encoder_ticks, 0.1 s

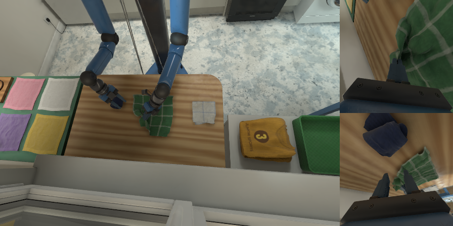R joints 3 3 105 25 -94 -57, 500 -140 222, 23 41 -88, -87 50 1, 40. L joints -12 8 87 30 -62 44, 570 9 187, 43 -54 -72, -45 57 -69, 2. Torso joints 673. Base. Camera 812 276 1028, -31 -14 -94, -8 99 -12
2077,2081,3248,2335,976,1395,40,1910,2134,3039,2390,1344,2545,2,673,0,0,2048

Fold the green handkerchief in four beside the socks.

2077,2081,3248,2335,976,1395,40,1909,2136,3040,2356,1311,2563,2,673,0,0,2048
